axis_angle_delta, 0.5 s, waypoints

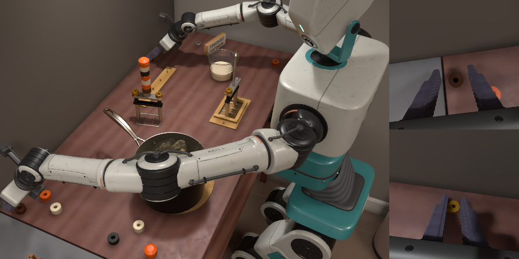R 796 -206 20, 66 10 -74, 14 -99 -1, 21. L 661 595 52, 56 8 -83, 14 -99 0, 48. Base. Camera -90 881 941, 38 -61 -69, -85 -53 0

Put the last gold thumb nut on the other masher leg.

right position: -2.7 0.0 2.2; rotation: -0.01 0.00 1.00 7.5; gripper: 0.1
base: 0.0 0.0 0.0
